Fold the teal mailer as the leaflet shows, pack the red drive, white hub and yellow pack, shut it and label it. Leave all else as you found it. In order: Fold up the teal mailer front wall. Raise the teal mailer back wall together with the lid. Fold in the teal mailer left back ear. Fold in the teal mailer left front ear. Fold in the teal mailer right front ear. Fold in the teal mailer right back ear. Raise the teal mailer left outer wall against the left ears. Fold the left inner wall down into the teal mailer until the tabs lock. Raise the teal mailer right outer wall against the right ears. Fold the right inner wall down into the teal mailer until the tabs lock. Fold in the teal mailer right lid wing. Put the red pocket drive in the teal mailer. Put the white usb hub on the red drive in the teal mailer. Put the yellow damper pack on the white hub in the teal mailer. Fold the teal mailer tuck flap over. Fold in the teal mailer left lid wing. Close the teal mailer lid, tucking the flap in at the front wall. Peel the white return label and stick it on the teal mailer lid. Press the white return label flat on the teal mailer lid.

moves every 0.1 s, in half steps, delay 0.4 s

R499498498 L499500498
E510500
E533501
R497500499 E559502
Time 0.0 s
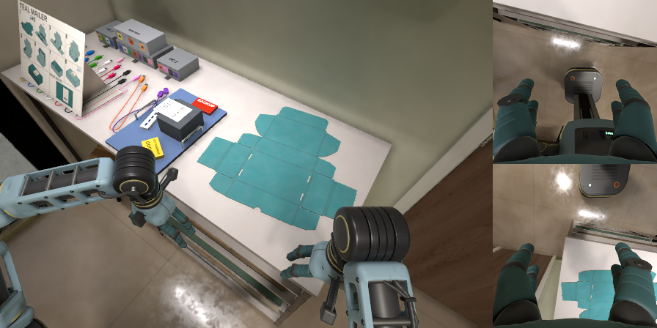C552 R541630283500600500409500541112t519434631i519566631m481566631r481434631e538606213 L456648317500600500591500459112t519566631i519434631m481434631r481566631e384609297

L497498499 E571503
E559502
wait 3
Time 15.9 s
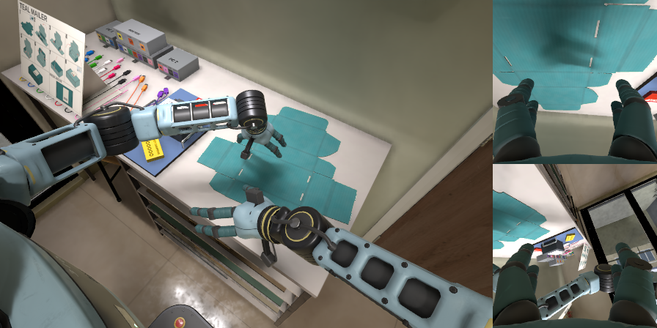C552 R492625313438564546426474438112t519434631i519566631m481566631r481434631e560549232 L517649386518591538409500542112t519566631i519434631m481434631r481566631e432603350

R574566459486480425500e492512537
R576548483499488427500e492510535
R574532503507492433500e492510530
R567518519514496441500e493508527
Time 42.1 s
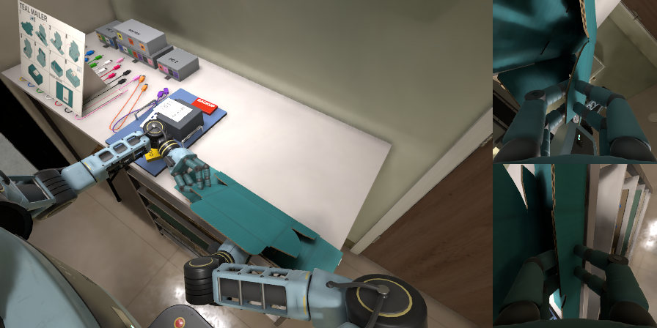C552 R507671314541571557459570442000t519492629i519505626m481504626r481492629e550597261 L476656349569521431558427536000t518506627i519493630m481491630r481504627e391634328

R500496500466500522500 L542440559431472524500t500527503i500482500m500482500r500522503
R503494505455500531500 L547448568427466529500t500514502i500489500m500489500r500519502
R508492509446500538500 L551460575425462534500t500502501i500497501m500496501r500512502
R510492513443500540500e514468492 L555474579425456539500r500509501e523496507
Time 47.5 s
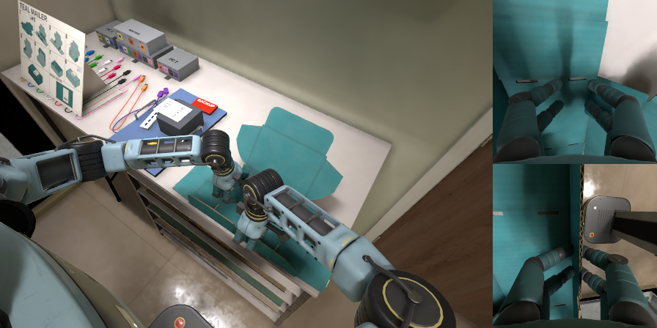C552 R509669317493599488443486419000t519494628i519507628m481507628r481494627e551592261 L496672357518598508554483582035t518526631i519475631m481474631r481523631e410622344

L394452481475502521500r500499500
L413472463481502518500r500499500
L436494450
L464522454
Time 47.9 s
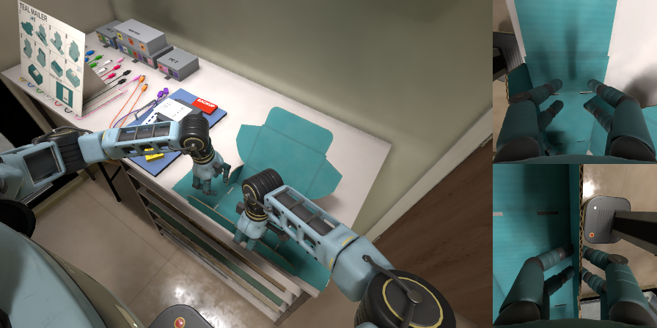C552 R509669317493599488443486419000t519494628i519507628m481507628r481494627e551592261 L480664359514599502556491582035t518526631i519475631m481474631r481526631e397618346

L489546469
L506550487
L520542502
L532524523
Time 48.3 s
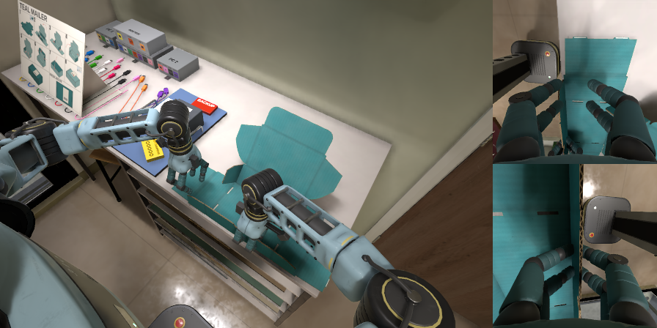C552 R509669317493599488443486419000t519494628i519507628m481507628r481494627e551592261 L465658354504599491557505582035t518526631i519475631m481474631r481525631e388613347

L548510542
L567502547497500502500
L581500536493502504500
L588502509490502506500
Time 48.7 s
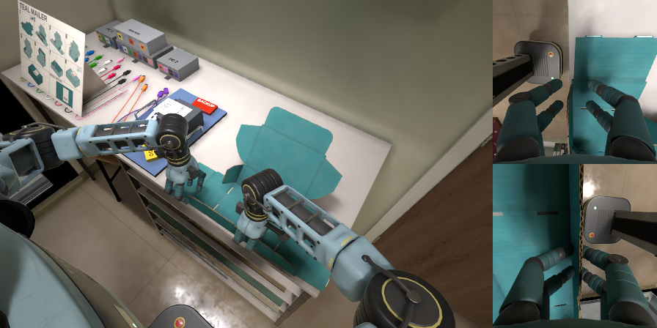C552 R509669317493599488443486419000t519494628i519507628m481507628r481494627e551592261 L464666351503599490557507582035t518526631i519475631m481474631r481525631e387616345

L588502481489502509500m500502499
R500500496 L579502456489500509500m500503499e597512487
L566500443491500508500
L546500441493500504500m500503499
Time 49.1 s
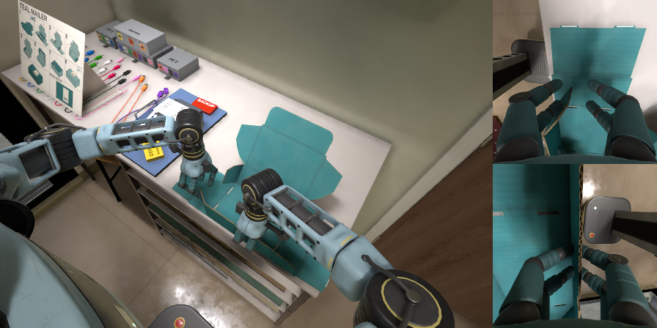C552 R509669317493599488443486419000t519494628i519507628m481507628r481494627e551592261 L474667358502599487557509582035t518526631i519475631m481473632r481525631e398617347

L527500443495500503500
L513500455m500501500
Ri500471479m500471478 L503498470
L497492488504494500500m500499501
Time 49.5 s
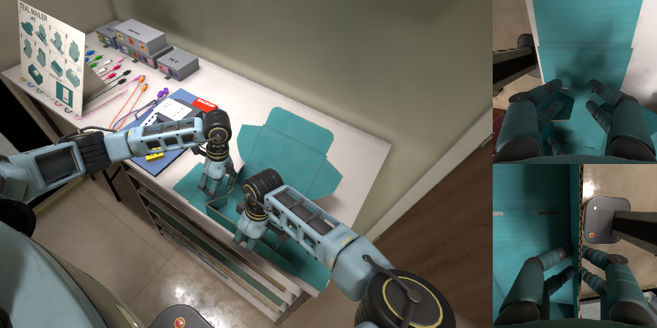C552 R509670317493599488443486419000t519494628i519507628m481507628r481494627e551592261 L487668353497598481557518580035t518526631i519475631m481474631r481525631e414619346

L493480500511486498500
L488458516522466499500m500498501e479486515
L482440529531446498500e472474523
L482436533534430499500m500498500e473464530
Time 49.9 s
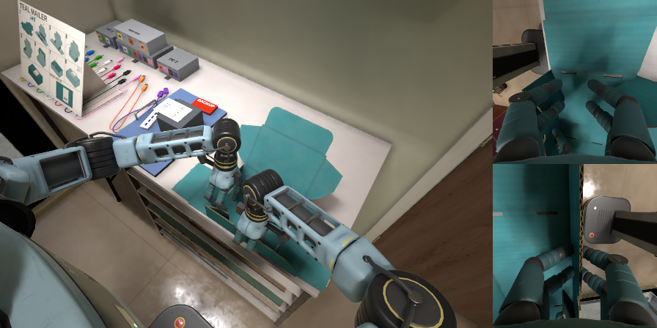C552 R509670317493599488443486419000t519494628i519506628m481507628r481494627e551592261 L491668346495598478557520580035t518526631i519475631m481477630r481525631e418620344

L482446533529422502500t500495500i500504500m500503500r500496500e483464526
L489464529523414503500t500492498i500511497m500511497r500489497e494464525
L492478526516404504500t500483494i500525491m500526490r500475491e503474517
L495488519512392505500t500499500i500502500m500501500r500499500e508476514
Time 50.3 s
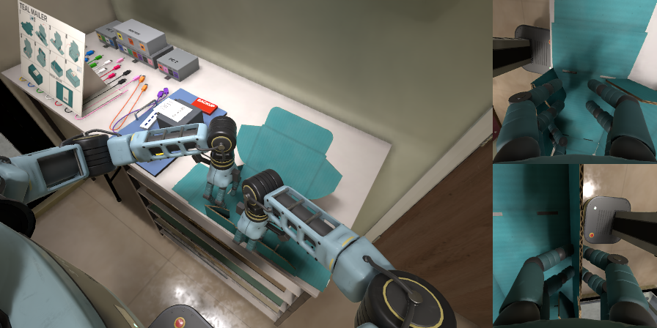C552 R509670317493599488443486419000t519494628i519506628m481507628r481494627e551592261 L489662348499599488544512589035t518526631i519475631m481476631r481525631e415619346

L496492516509380504500i500495502r500505502e511480510
L497494515505368501500e512480509
L500496512504366500500e514492504
L500496507504398500500
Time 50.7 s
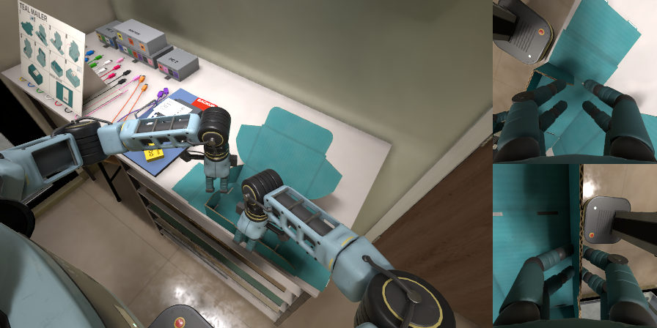C552 R509670317493599488443486419000t519494628i519506628m481507628r481494627e551592261 L487656353500600502499498600017t518518629i519484629m481485629r481516629e412613350

hold
hold
hold
hold
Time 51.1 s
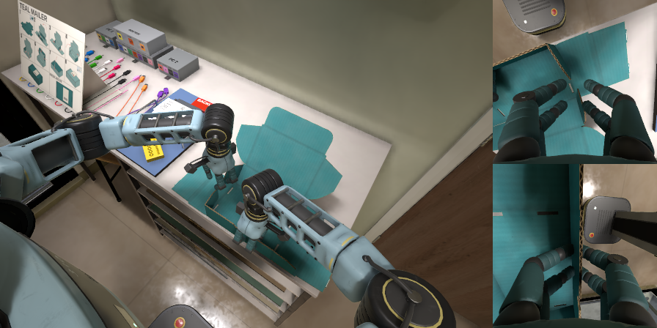C552 R509670317493599488443486419000t519494628i519506628m481507628r481494627e551592261 L487655356495600505435493576024t518521631i519480631m481480631r481520631e413611351

hold
L503518498498500497500t500495500i500504500m500504500r500496500
L505536497496498493500
Rt499514493r501531476 L507552496496498493500i500504500m500504500r500496500
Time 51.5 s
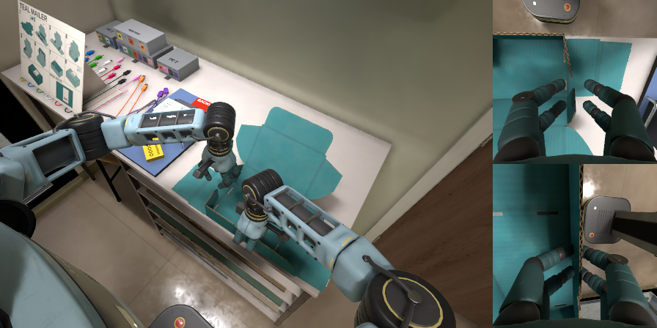C552 R509670317493599488443486419000t519494628i519506628m481507628r481494627e551592261 L487654357494600504418492557025t518521631i519479631m481479631r481521631e414611351

L508554493t500495500i500504500m500504500r500496500
L509548492t500495500i500504500m500504500r500496500
L508536490499500498500i500504500m500504500r500496500
L509524492t500495500i500504500m500504500r500501500
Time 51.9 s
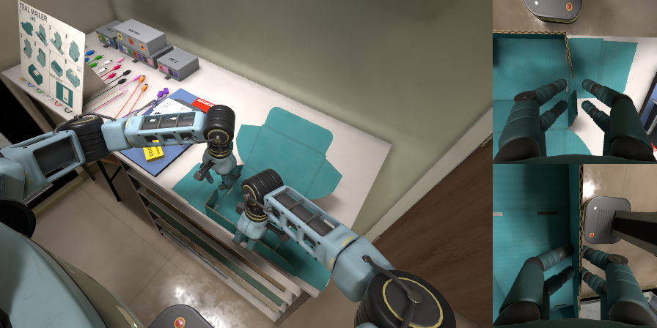C552 R509670317493599488443486419000t519494628i519506627m481507628r481494627e551592261 L487658357496600503418495556018t518517631i519482631m481482631r481518631e414612351

L507514492t500495500i500504500m500504500
Lt500495500i500504500m500504500
Lt500495500i500504500m500504500r500501500
Lt500496500i500504500m500504500
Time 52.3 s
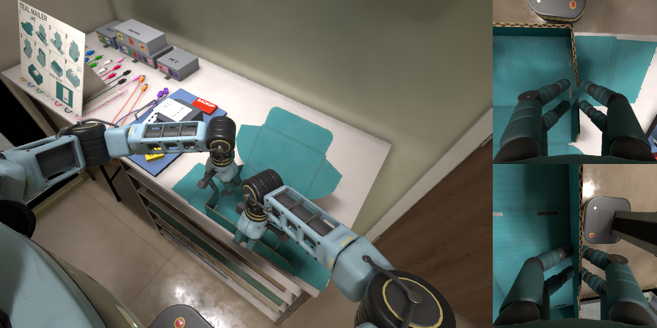C552 R509670317493599488443486419000t518493628i519506627m481507628r481494627e551592261 L489665356497600502417497556009t518512631i519486631m481486631r481514631e414615349

Lt501500500i500499500m500504500
Lt500499500i500501500m500499500
Lt500496498i500506497m500504498r500495498
Lt500492496i500511495m500508496r500490496
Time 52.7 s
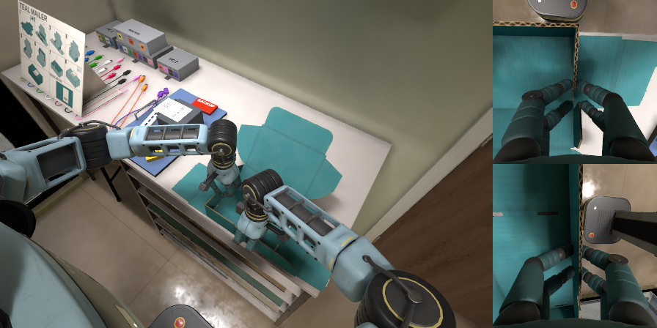C552 R509670317493599488443486419000t518493628i519506627m481507628r481494627e551592261 L490667355498600502417497556001t518507631i519490631m481490631r481516631e415615349

Lt500491495i500514493m500511494r500487495
Li500513494m500509496
Lt500491496i500515494m500508496r500491497
L497498499t500490496i500516493m500509496r500490496
L494498501m500510495
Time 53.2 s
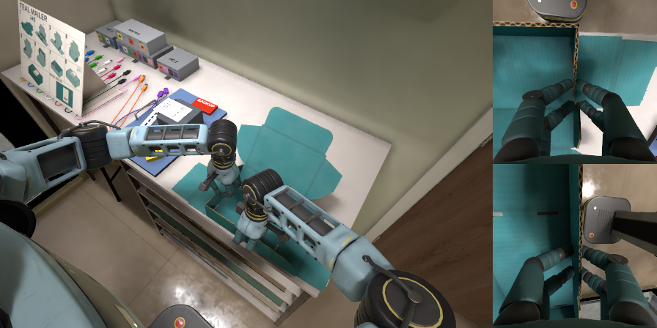C552 R509670317493599488443486419000t518493628i519506627m481507628r481494627e551592261 L490667355498600502417497556000t518506631i519490631m481495629r481513630e415615349

L490498503t500490495
L490498503
Lr500490496
L496498500
hold
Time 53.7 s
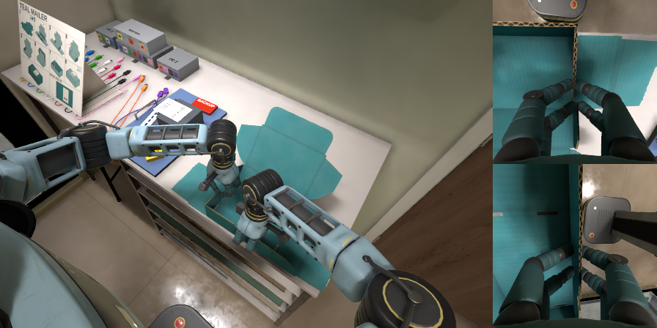C552 R509670317493599488443486419000t518493628i519506627m481507628r481494627e551592261 L489667355498600502417497556000t518505631i519491631m481496629r481511629e414615349

hold
hold
hold
hold
L497498499
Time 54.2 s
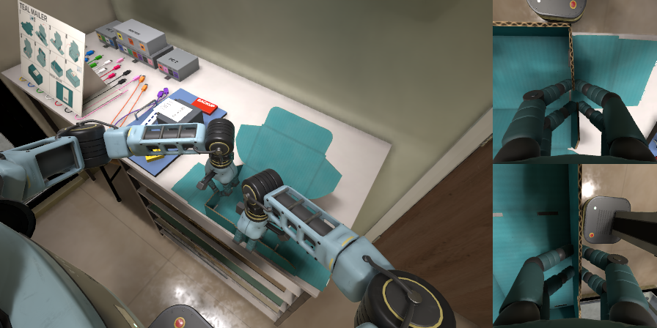C552 R509670317493599488443486419000t518493628i519506627m481507628r481494627e551592261 L488667356498600502417497556000t519505631i519491631m481496629r481511629e413615349

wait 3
L499504494t500491496i500515493m500509496r500491496
L498510489t500492497i500514494m500507497r500492497
L500516484t500493497i500512494m500506497r500493497
L498520480i500512495r500494498
L499528478t500493497i500511495m500505498
L497534474i500510496m500505498
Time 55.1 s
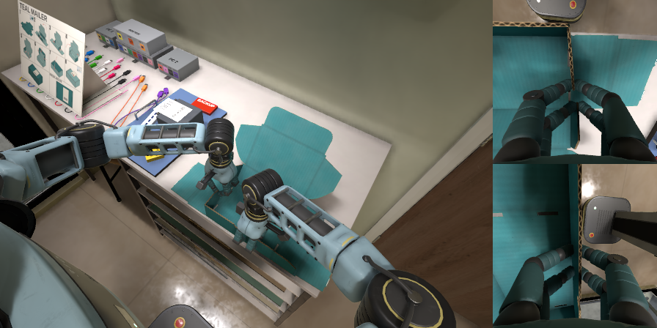C552 R509670317493599488443486419000t518493628i519506627m481507628r481494627e551592261 L488667356498600502417497556000t519505631i519491631m481496629r481511629e413615349

L499540475m500504498r500494498
L500542477t501494497
L501544478
L504542484i500508497r500495498
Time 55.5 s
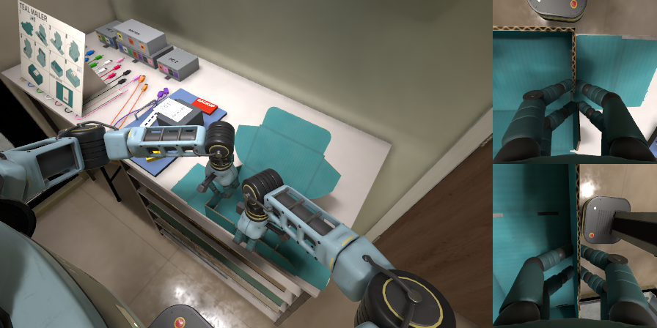C552 R509670317493599488443486419000t518493628i519506627m481507628r481494627e551592261 L489668355498600502417497556000t518505631i519491630m481497628r481511629e413616348

L504540486
R502500499500500500500 L500498500500500500500
L502490503
L502492503
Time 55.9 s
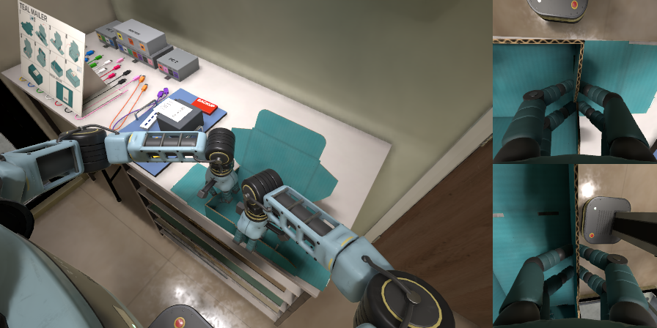C552 R509670317493599488443486419000t518493628i519506627m481506628r481494627e551592261 L489671352498600502417497556000t517507630i519493629m481496628r481511629e414617347

Li500508497
Lt501493497
hold
Li500509496
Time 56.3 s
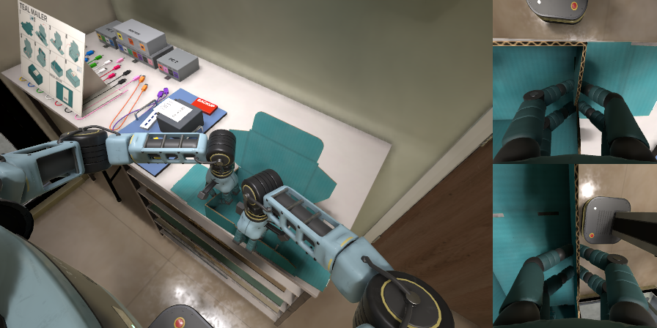C552 R509670317493599488443486419000t518493628i519506627m481506628r481494627e551592261 L489671352497600502417497556000t517507631i519493630m481496628r481511629e414617347

hold
hold
Rt501515493m500471477
hold
Rt501509496i500478486m500477484r500524484 L501500497497500502500t500494498i500508496m500502499r500497499
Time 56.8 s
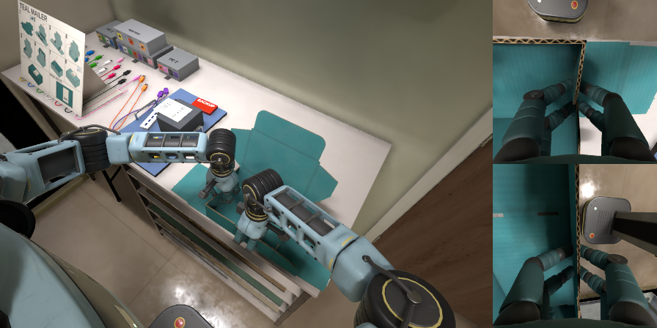C552 R510670317493599488443487419000t518493628i519506627m481506628r481494627e551592261 L489671352498600502417497556000t518506631i519492630m481496628r481511629e414617347

R498500497503498498500t500504499i500486492m500484490r500517490 L500502496491500505500t500495498i500507497m500501500r500498499
R498500497506498499500t500502500i499490495m499489494r500512494 L501504495489500509500r501498500
R499500494508498498500t500500501i500494497m500492496r500509496 L500506493487498510500t501495498i501506498m501501500r501498500
R499500494508498498500t500499500i500497498m500495497r500506497 L500506493487498510500m501501500r501499500
R499500494507498496500t500499500i500499499m500498498r500505498 L499508494489500509500i501505498m501501500r501499500
R499500494507498496500t500498500i499500500m500499499r500503499 L499510494491500508500t501496499m501501500r501499500
R497500495507498496500i500501500m500501500r500502499 L499510494491500508500m501501500r501499500
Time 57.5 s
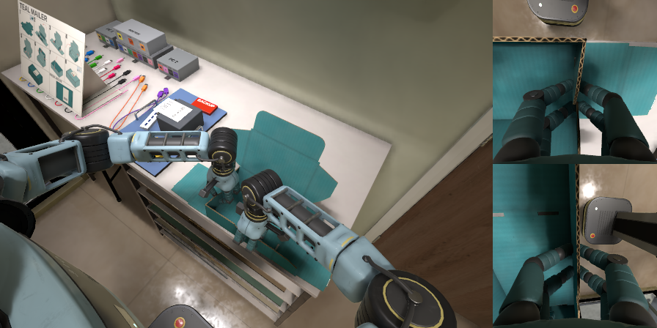C552 R510669317494599490443488418000t519492629i519506628m481507628r481493627e552592261 L489671352496600499417497556000t517507631i519492630m481495629r481512629e415617347

R497500495507498496500t500498501i500501501m500501501r500501500 L498512492492500507500m501500500r501499500
R497500495t500499500i500502501m500502502r500499501 L498512492492500507500
Ri500502501m500502501 L498514492494500506500m501500500r501499500
Rt500502500i500500501m500501501r500501501 L499516491497500506500m501501500r501499500
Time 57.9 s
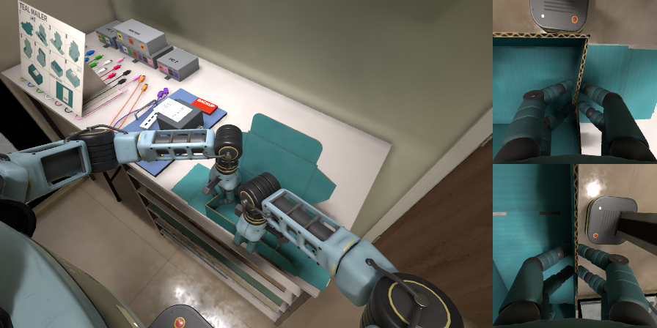C552 R509669317496600494444493417001t519490630i519508628m481508628r481492628e553591260 L490672351491599492417497556000t517507631i519492630m481495629r481512630e418617347

Li501504499m501501500r501499500
Ri500500501 L498514492i501504499m501501499r501499499
Ri500499500m500499500r500502500 Lt501495498i500502500
Rt500502500 L498512492500500500500
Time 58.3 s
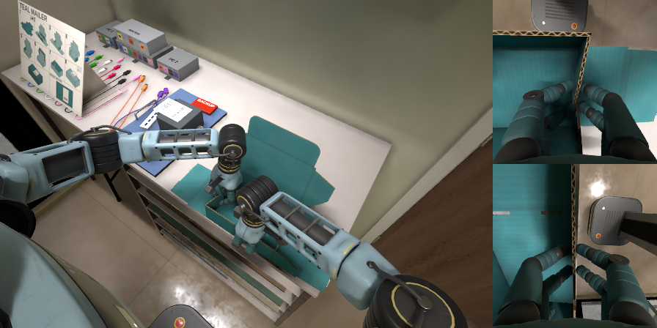C552 R509669316498600497445496417004t519489630i519509629m481510629r481491629e553591259 L490672351487598488417496556000t517507631i519492630m481495629r481512630e421617346

hold
Rm500499500r500503499 L498512492
Ri500499500m500499500
L497514490500500500500m500500501
Rt500502499m500499500 L497516490498500501500t501496499i500502500m500499501r500500501
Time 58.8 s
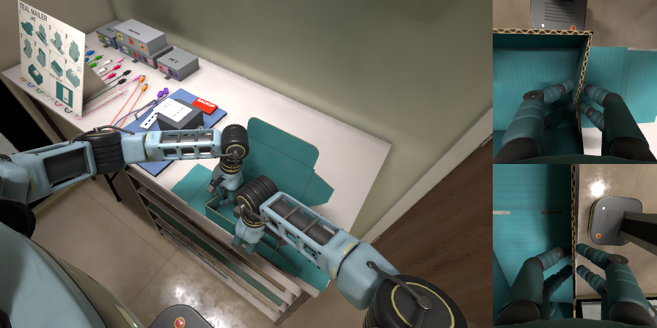C552 R509669316498600497445496417002t519491630i519509629m481509629r481491630e553591259 L490673351485598487418495556000t517507631i519493629m481495629r481512630e422617346

Ri500499500 L496516489
L496518489497500502500i500501500
L496518486
L496516486497498502500
Ri500498499m500499500
hold
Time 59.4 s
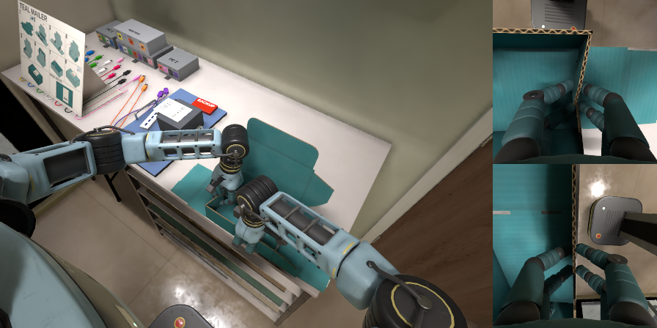C552 R509669316498600497445496417001t519491630i519508630m481508629r481491630e553591259 L490673351484598486418495557000t517507631i519492630m481494630r481513630e423617346

Rt500501500r500502500
hold
hold
hold
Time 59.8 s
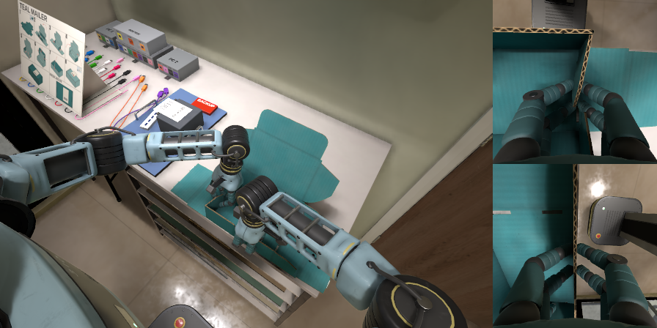C552 R509670316498600497445496417001t519492630i519509630m481509629r481492629e553591259 L489674350484597484418495556000t518507631i519492630m481495629r481513630e423617346

Rt500507497i500489495m500489495r500511495 L498506492t500498500i500501500
Rt500516491i500476486m500477486r500524486 L499500494t500501500i500499500
Rt500523485i500466475m500466475r500534475 L501498495500500500500t500503500i500497500m500497500r500503500
Rr500533475 Lt500504500i500495500m500495500r500505500
L501498497t501512500i500489501m500489501r500511501
Rt500521487 Li500491501m500489501r500509500
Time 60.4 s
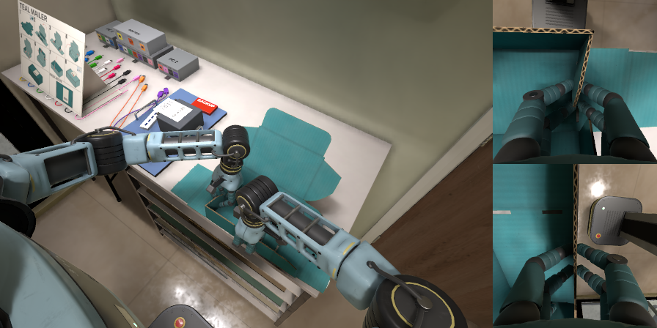C552 R509670316498600497445496417000t519493630i519508629m481508629r481493630e553591259 L489674350483597484418495556000t517507631i519492630m481495629r481512630e423617346

R499500498 L498498501502500499500t501508500m500490502r500504501
R498500497498500501500i500467475 L497496502505500497500m500491501r500499500
R497498495497500502500 L493490509516500488500m500492501
R497498495495500503500 L489484513527500479500i500499500m500494501
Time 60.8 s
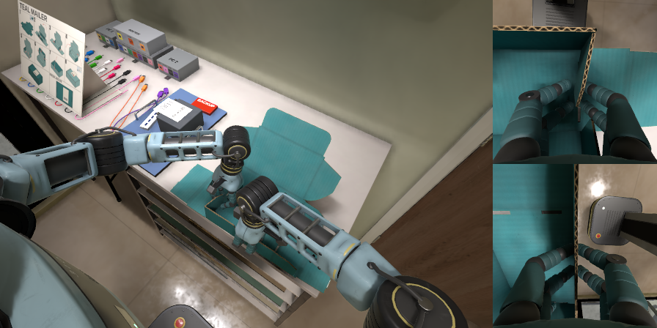C552 R509669316498600497445496417000t519494629i519507629m481507629r481494629e553591259 L490674350483597484418495556013t518515631i519485630m481489630r481519631e423617346

R497498495 L486480515538500473500t500499500m500499500
L486478513542500469500m500502500
L488482507542500469500
L493488500541502471500
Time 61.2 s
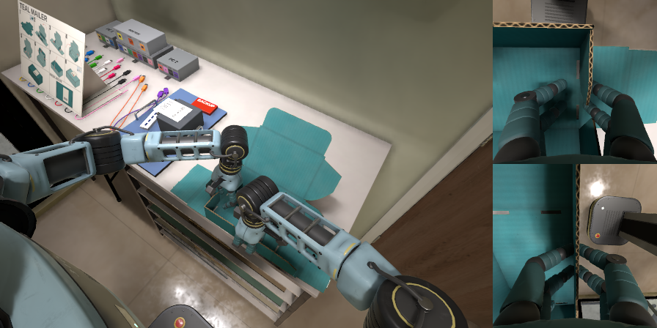C552 R509669316497600496445495417000t519494629i519507629m481507629r481494629e553591259 L489673351487598489417495556023t518520631i519481631m481479631r481520631e422617346

L495494496538500473500
L497496495535500477500
L497498495525500483500
L498498497
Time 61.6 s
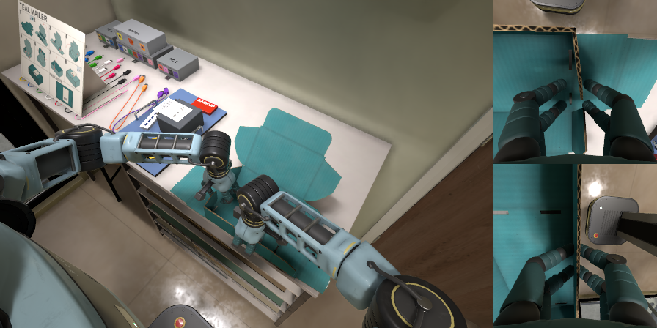C552 R509669316496600495445493417000t519494629i519507629m481507629r481494629e553591259 L488670354503599512417496555023t518519631i519481631m481480631r481520631e411617348

hold
L499498498502500499500
hold
hold
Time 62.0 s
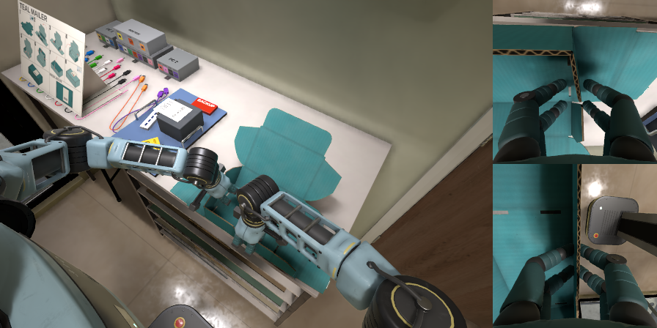C552 R509669316496600495445493417000t519494629i519507629m481507629r481494629e553591259 L488669354515594529416496555022t518519631i519480631m481480631r481520631e404618347

L499494503493500504500t500495500i500505500m500505500r500495500
L498490508484500509500
L499488510483500510500t500495500r500495500
L501490506484500509500t500497499i500503499m500503499r500497499
L509494495t500494498i500508497m500508497r500492497
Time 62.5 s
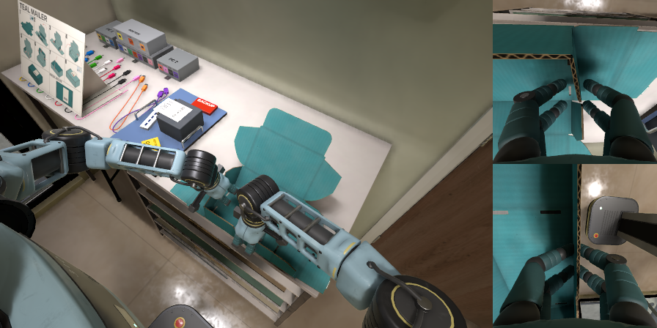C552 R509669316496600495445493417000t519494629i519507629m481507629r481494629e553591259 L487669354516594530416497555022t518519631i519481631m481480631r481520631e403618347

L517496485496500505500t500499500i500501500m500501500r500499500
Rt500520488m500467475 L523500480t500501501
L525500479500500500500
L520506479503500498500
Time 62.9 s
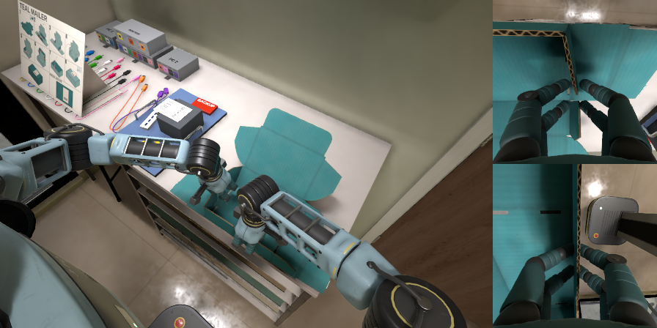C552 R509669316496600494445493417000t519494629i519507629m481507629r481494629e553591259 L487668355511597522416497555012t518514631i519485631m481485631r481515631e405617348

L512510481508500493500
L504514484511500491500
L497514488513500490500
L494514490512500493500
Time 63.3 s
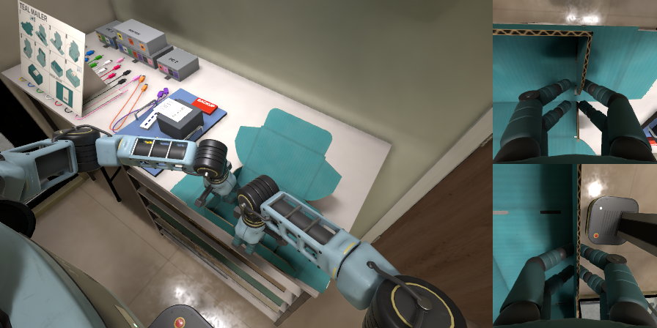C552 R509669316496600495445493417000t519494629i519507629m481507629r481494629e553591259 L491668352510597521417497555010t518513631i519487631m481487631r481514631e409617348

L494512490510500494500t500494499i500504500m500504500r500495500
L493508492507500496500
L494504497t500494500
L493500500t500495500i500504500m500504500r500495500
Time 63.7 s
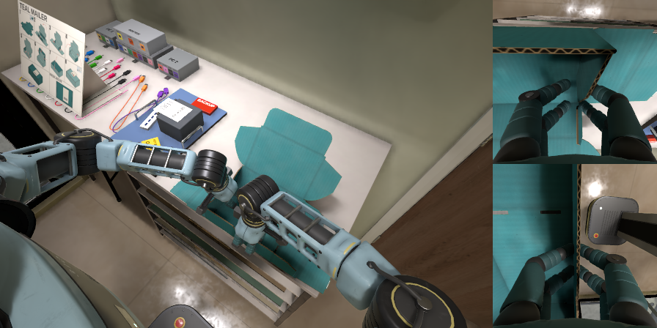C552 R509669316496600495445493417000t519494629i519507629m481507629r481494629e553591259 L492670350514595527416497555011t518514631i519486631m481486631r481514631e409619347

L494500501t500498500i500504500m500504500r500495500
Lt500501500i500499500m500504500r500495500
Li500499500m500504500
L498498497t500496498i500504498m500503498r500496498
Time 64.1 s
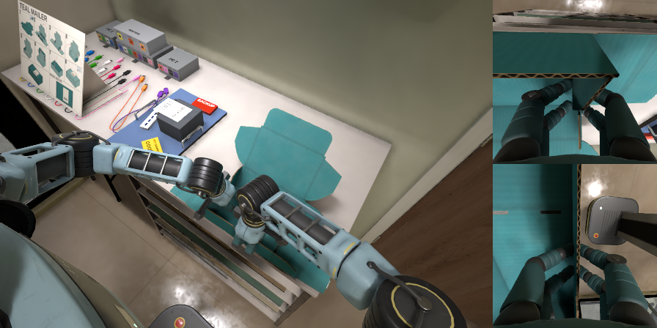C552 R509669316496600495445493417000t519494629i519507629m481507629r481494629e553591259 L491671350516594530416497555002t518508631i519490631m481490631r481510631e407620346

Lt500492497i500510496m500507496r500492495
Lt500491497i500513495m500510495r500489494
Lt500492497
Lt500493497m500509496
L500498500t500497498i500505498m500504498r500496498
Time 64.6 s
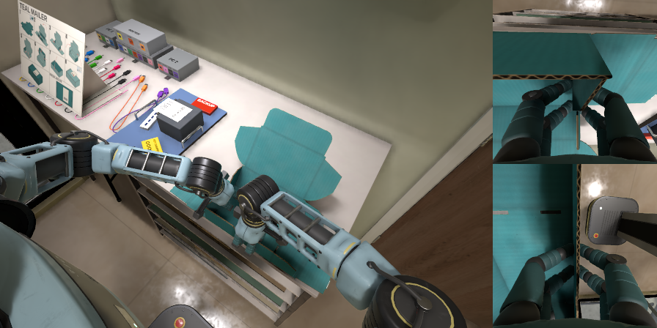C552 R509669316496600494445493417000t519494629i519507629m481507629r481494629e553591259 L490671350516594530416497555002t518508631i519490631m481493631r481507632e406620346

L498498501500500504500t500501500i500499500m500499500r500501500
L498496504500498507500t500503500i500497500m500497500r500503500
L497494506496498509500t500504500i500495500m500495500r500504500
L497492511489492513500t500509500i500492500m500493500r500508500
L497488518481486516500i500495500r500508500
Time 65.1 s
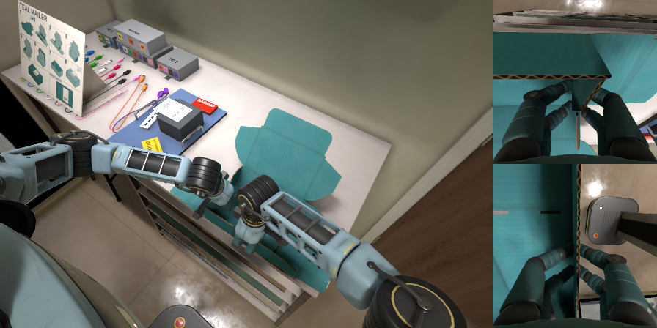C552 R509669315496600494445493417000t519494629i519507629m481507629r481494629e553591259 L490671350516594530416497555000t518506631i519491631m481494630r481505630e406620346

Rt500519489i500467474m500467474 L499484522473480518500t500505500m500495501
L501482522468474516500t500499500i500501500m500499501r500501500
L503484517468472516500t500495500i500505500m500503500r500501500
L506488510470474513500m500504500
